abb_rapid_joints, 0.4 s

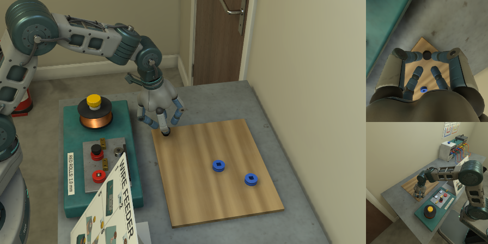R joints -67 53 26 99 -1 43 19, 566 265 70, 19 6 -98, 98 -8 19, 36, tips 0 -28 158, 28 0 157, 0 28 158, -28 0 158. Torso joints 582. Base. Camera 397 -698 959, 17 72 -67, 98 -21 2
MoveAbsJ [-66.9,53.0,26.2,99.2,-0.6,42.9,18.7], vmax, fine, tool0;
g_MoveTo 36.3;
Set_thumb [0.0,-27.6,157.6];
Set_index [27.9,0.0,157.2];
Set_middle [0.0,27.6,157.8];
Set_ring [-27.7,0.0,157.6];
Set_torso [582.0];
Set_base [0.0,0.0,0.0];

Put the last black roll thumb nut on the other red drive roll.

MoveAbsJ [-60.3,43.9,35.8,85.8,-0.3,57.9,20.9], vmax, fine, tool0;
Set_thumb [0.0,-26.8,157.7];
Set_index [28.0,0.0,157.2];
Set_middle [0.0,27.1,157.9];
Set_ring [-27.3,0.0,157.8];
Set_base [0.2,0.0,0.0];
